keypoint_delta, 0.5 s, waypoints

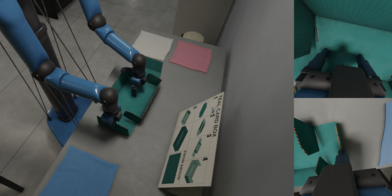R -113 863 476, 0 100 0, -40 0 -92, 2. L 4 919 752, 0 100 0, -39 0 -92, 94. Base. Camera 934, 5 80 60, 100 -6 0

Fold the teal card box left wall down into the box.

R507467509498501496501501505 L500514500499501501498500501 B500500500
